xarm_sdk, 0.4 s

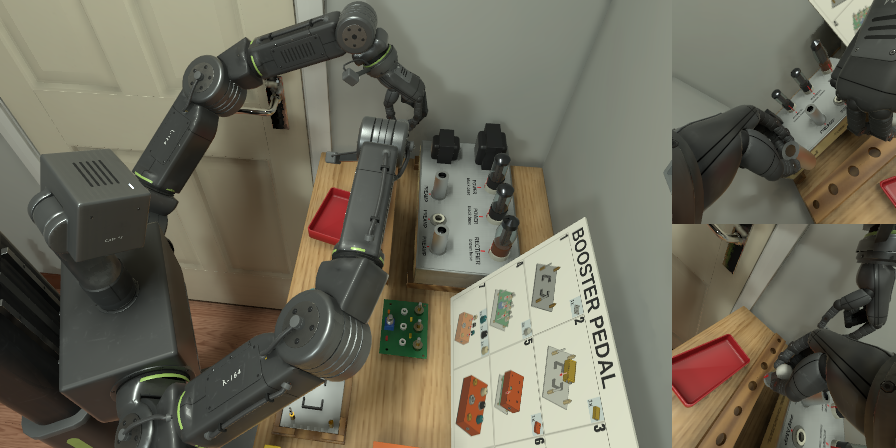R 532 92 154, 1 0 -100, 46 89 0, 12, tips 12 27 104, 20 51 105, 4 52 105, -8 35 47, -18 35 43. L 620 175 195, -1 0 -100, -83 56 0, 19, tips 13 -21 105, 20 -53 106, 5 -51 104, -8 -36 47, -18 -35 43. Base. Camera 274 -488 809, 18 60 -78, 94 -33 -4
right.set_servo_cartesian([532.4, 92.2, 153.9, 179.8, 0.5, 152.8])
right.set_gripper_position(127)
right.move_thumb(12.5, 27.1, 104.1)
right.move_index(20.3, 51.4, 105.0)
right.move_middle(3.9, 51.9, 105.0)
right.move_ring(-8.1, 35.1, 47.1)
right.move_little(-18.3, 34.9, 42.9)
left.set_servo_cartesian([620.4, 175.0, 195.5, 179.8, -0.3, -124.3])
left.set_gripper_position(196)
left.move_thumb(12.8, -20.8, 104.5)
left.move_index(20.5, -52.7, 106.1)
left.move_middle(5.1, -51.2, 104.3)
left.move_ring(-8.3, -35.8, 46.9)
left.move_little(-18.4, -34.7, 42.9)
base.move(0.0, 0.0, 0.0)

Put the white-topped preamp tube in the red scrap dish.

right.set_servo_cartesian([472.8, 137.9, 90.0, 179.8, -0.1, 165.9])
right.set_gripper_position(5)
right.move_thumb(15.7, 53.8, 92.2)
right.move_index(17.9, 38.4, 100.0)
right.move_middle(4.2, 38.9, 98.6)
right.move_ring(-8.2, 34.4, 47.7)
right.move_little(-18.1, 35.0, 42.8)
left.set_servo_cartesian([620.5, 174.9, 195.5, 179.8, -0.3, -124.3])
left.set_gripper_position(33)
left.move_thumb(15.5, -31.2, 102.4)
left.move_index(18.6, -42.7, 103.0)
left.move_middle(5.1, -50.7, 104.1)
left.move_ring(-8.3, -36.0, 46.7)
left.move_little(-17.8, -33.9, 43.5)
base.move(0.0, 0.1, 0.0)
